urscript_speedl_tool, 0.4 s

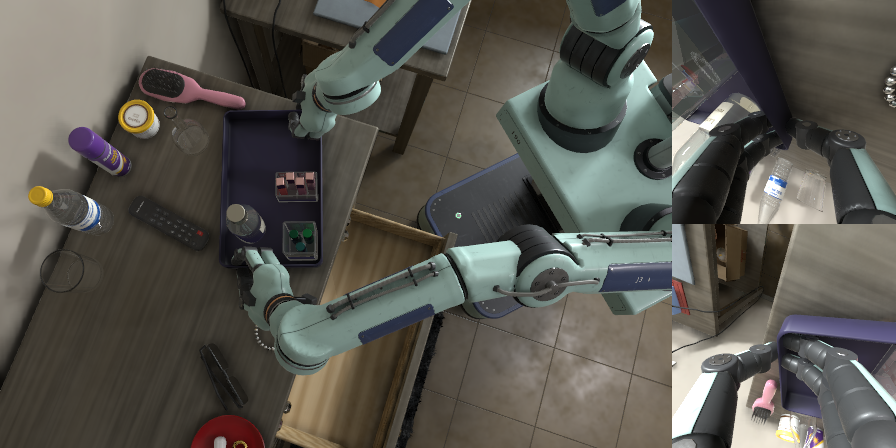R -73 966 413, -32 92 21, -7 20 -98, 0, tips 0 -14 176, 15 6 176, -15 7 177. L -180 971 99, -48 75 46, -21 41 -89, 0, tips 0 13 175, 15 -8 177, -15 -9 178. Camera 1637, 0 98 19, 100 0 0

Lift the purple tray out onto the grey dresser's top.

speedl(in_tool([0.002, 0.001, 0.005, 0.01, -0.09, 0.01]), a=5) # right
rq_move(255) # right
set_thumb([0.000, 0.000, 0.000]) # right
set_index([0.000, 0.000, 0.000]) # right
set_middle([0.000, 0.000, 0.000]) # right
speedl(in_tool([0.005, 0.003, 0.004, 0.04, -0.09, 0.04]), a=5) # left
rq_move(255) # left
set_thumb([0.000, 0.000, 0.000]) # left
set_index([0.000, 0.000, 0.000]) # left
set_middle([0.000, 0.000, 0.000]) # left
